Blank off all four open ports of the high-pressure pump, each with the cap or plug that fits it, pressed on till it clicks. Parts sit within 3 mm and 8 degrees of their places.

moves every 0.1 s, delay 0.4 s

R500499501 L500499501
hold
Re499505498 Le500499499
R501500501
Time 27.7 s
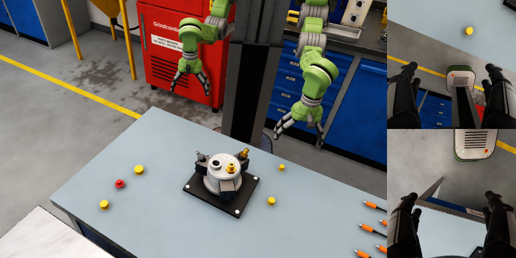C544 R498677497500600500598500482126t518426647i518574647m482574647r482426647e527640563 L593677426500600500402500518126t518574647i518426647m482426647r482574647e612629499

hold
L501499501
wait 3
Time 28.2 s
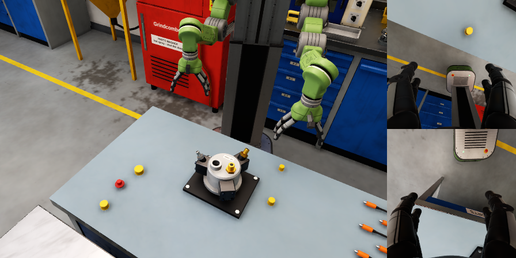C544 R498677497500600500598500482126t518426647i518574647m482574647r482426647e527641563 L592677426500600500402500518126t518574647i518426647m482426647r482574647e612629499

B502499501
B509497504
B519494508
B529491512
B538488516
B545486519
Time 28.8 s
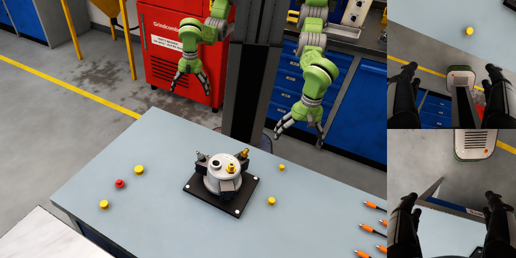C544 R498676496500600500598500482126t518426647i518574647m482574647r482426647e527641563 L593676426500600500402500518126t518574647i518426647m482426647r482574647e612629499

B551484521
B553483522
B555483523
B553484523
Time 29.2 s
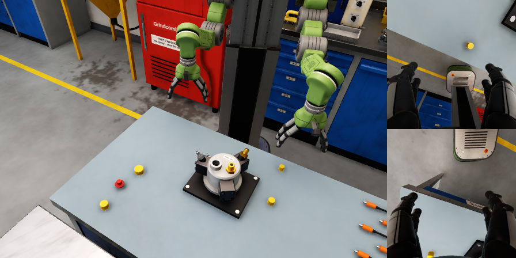C544 R495676482500600500599500486126t518426647i518574647m482574647r482426647e522641551 L592676415500600500401500514126t518574647i518426647m482426647r482574647e609629490

B550485521
B544486519
B538488516
B530490513
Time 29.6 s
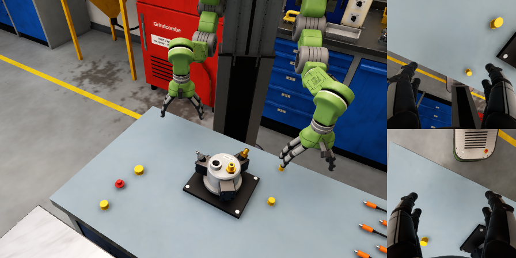C544 R491677455500600500600500492126t518426647i518574647m482574647r482426647e513641527 L592677395500600500400500508126t518574647i518426647m482426647r482574647e604629472

B520493508
B510497504
hold
hold
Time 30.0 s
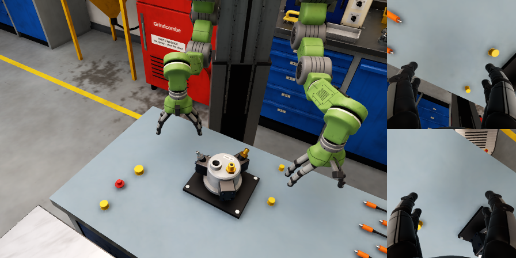C544 R489677434500600500600500497126t518426647i518574647m482574647r482426647e507641507 L593677379500600500400500503126t518574647i518426647m482426647r482574647e601629456

hold
hold
hold
hold
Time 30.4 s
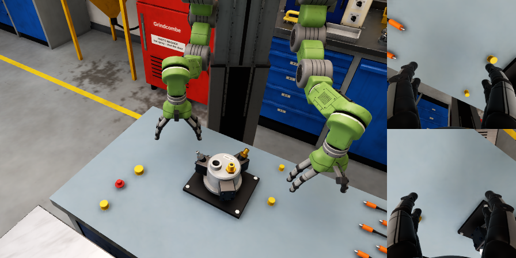C544 R488677430500600500600500498126t518426647i518574647m482574647r482426647e506641501 L593677376500600500400500502126t518574647i518426647m482426647r482574647e600629452

hold
hold
hold
R498499498t500504500i500496500m500496500r500504500 L506499502
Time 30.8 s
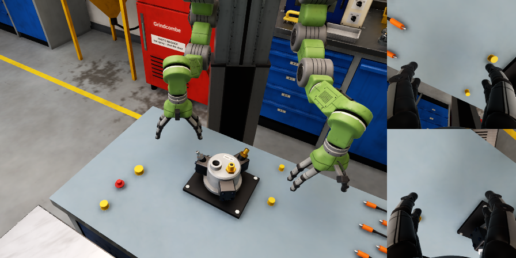C544 R489677430500600500600500498126t518426647i518574647m482574647r482426647e506641500 L593677376500600500400500502126t518574647i518426647m482426647r482574647e600629451

R493500493t500510500i500490500m500490500r500510500 L512499502500499500500
R487501486500502501500t500512500i500489500m500489500r500511500e496498484 L522499503500496500500
R482502481499505502500t500510500i500489500m500489500r500511500e494495482 L532499504500493500500e506501502
R478502477498508502500t500507500i500489500m500489500r500511500e493496479 L545497506500489500500
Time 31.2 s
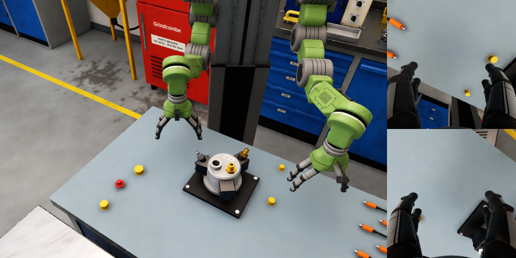C544 R488677430500600500600500498126t518426647i518574647m482574647r482426647e506641500 L593677376500600500400500502126t518574647i518426647m482426647r482574647e600629452

R475501475496511503500t500505500i500489500m500489500r500511500e492500477 L554497508500486500500
R471501472495515505500t500505500i500489500m500489500r500511500e490502475 L558496508500485500500
R468501468494518505500t500506500i500489500m500489500r500511500 L557497508500485500500
R463501463493520505500t500507500i500489500m500489500r500511500 L550498507500487500500
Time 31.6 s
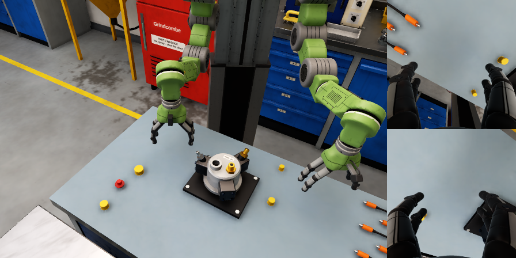C544 R482677423499600500600501494104t518440647i518560647m482560647r482440647e504640495 L604676377500600500400500495126t518574647i518426647m482426647r482574647e604629453

R459501460493522506500t500508500i500496500m500496500r500504500 L539500505500491499500
R457501459492523506500t500509500i500496500m500496500r500504500 L525502503500495499500
R457501458491523505500t500509500i500497500m500497500r500503500 L514504502
R457501459490523505500t500501500i500493499m500493499r500507499 L506503503
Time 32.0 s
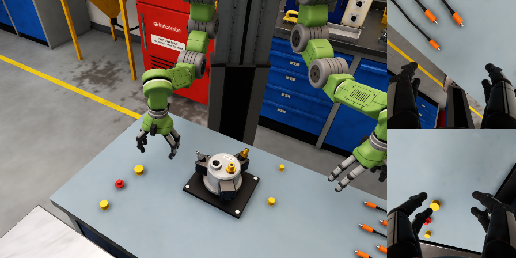C544 R470678411493600495596506472084t518447647i518547647m482547647r482453647e500640484 L627675380499600500403499474126t518574647i518426647m482426647r482574647e613630454

R457501460489523505500t500513498i500474495m500474495r500526495
R459502461488522505500t500502500i500500499m500500499r500500499
R461502462489520504500i500506501m500506501r500494501
R467503467491514503500i500513502m500513502r500487502
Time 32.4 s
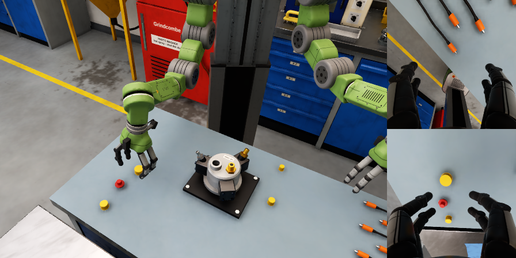C544 R452679393483598490582508443068t518457647i518542647m482542647r482458647e492641470 L637677381499600500405499468126t518574647i518426647m482426647r482574647e618630454

R474503474494509502500
R483505483496505501500
R491503491
R496502497
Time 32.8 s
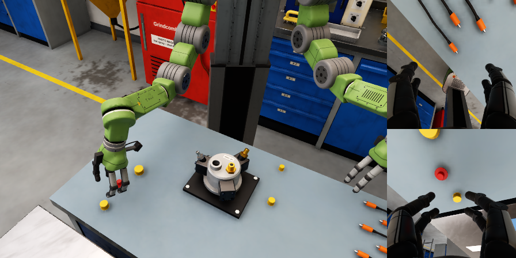C544 R435680377474595483561503421060t518460647i518537646m482537646r482463646e485637457 L637677381500600500405500468126t518574647i518426647m482426647r482574647e618630454

hold
hold
hold
hold
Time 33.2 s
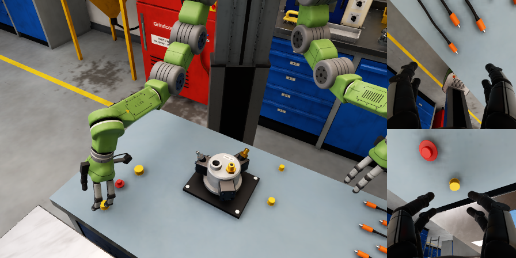C544 R429683370472594481556500417064t518459647i518540647m482540647r482460647e480633451 L637677381500600500405500468126t518574647i518426647m482426647r482574647e618630455

hold
hold
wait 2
R501498502 L501499502
hold
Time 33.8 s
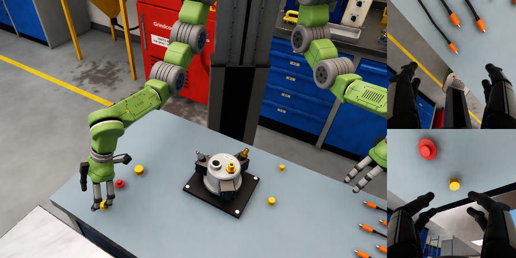C544 R428683370472594481556500417064t518459647i518540647m482540647r482460647e480633451 L637677381500600500405500468126t518574647i518426647m482426647r482574647e618630454

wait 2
R501506499t500506500i500494500m500494500r500506500
R502513497t500511500i500489500m500489500r500511500
R502518496t500512500i500488500m500488500r500512500
R502517497t500502500i500498500m500498500r500502500 L500499501
R501515499t500506499i500492499m500492499r500508499
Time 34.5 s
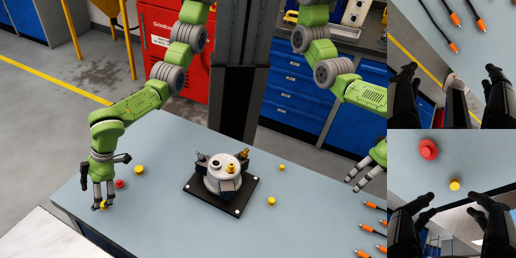C544 R429682370472594481556500417064t518459647i518540647m482540647r482460647e480633451 L637677381500600500405500468126t518574647i518426647m482426647r482574647e618630455

R501510500t500504500i500497500m500497500r500503500
R501506501t500503499i500497499m500497499r500503499
R501503502t500506498i500492498m500492498r500508498
Rt500502500i500498500m500498500r500502500
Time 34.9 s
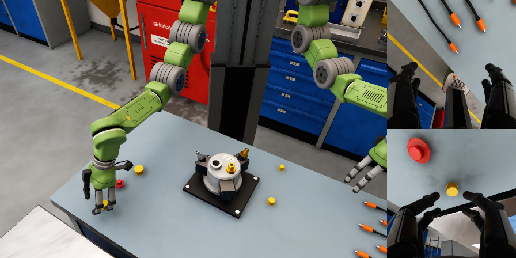C544 R429689368472594481556500417043t518470647i518530647m482530647r482470647e480633450 L637677381500600500405500468126t518574647i518426647m482426647r482574647e618630455

Rt500506499i500493499m500493499r500507499
Rt500498501i500502501m500502501r500498501
Ri500502501m500502501
Rt500497501
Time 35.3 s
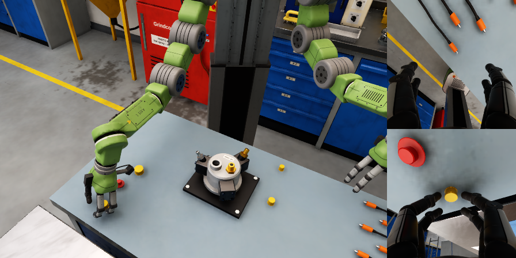C544 R429692368472594481556500417035t518474646i518526646m482526646r482474646e480634450 L637676381500600500405500468126t518574647i518426647m482426647r482574647e618630455

hold
Rt500502500i500498500m500498500r500502500
Rt500505500i500495500m500495500r500504500
Rt500505500
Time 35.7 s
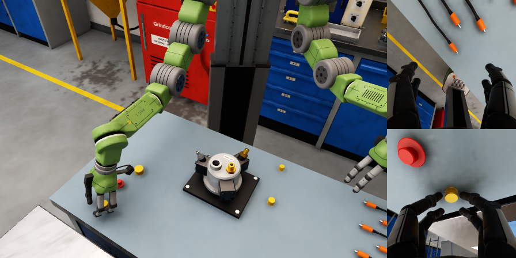C544 R429693368472594481556500417033t518475646i518524646m482524646r482476646e480634450 L637676381500600500405500468126t518574647i518426647m482426647r482574647e618630455

Rt500505500i500495500m500495500r500504500
Rt500505500i500495500m500495500r500504500
Rr500504500
Rt500502499i500497499m500498499r500501500
Rt500505498i500492497m500494498r500506498
Rt500509496i500486494m500489495r500511496
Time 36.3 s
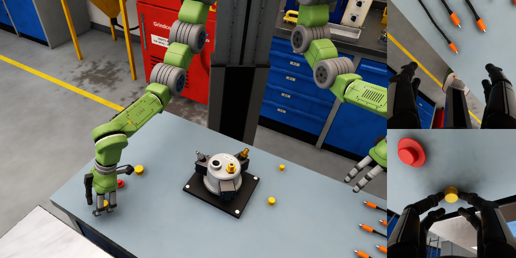C544 R429693368472594481556500417025t518480647i518520647m482520647r482479646e480634450 L637676381500600500405500468126t518574647i518426647m482426647r482574647e618630455

Rt500511496i500485494m500488495r500512495
R500498501t500511496i500484494m500490496r500509496
R502494502t500511496i500485495m500495499r500505499
R505489502
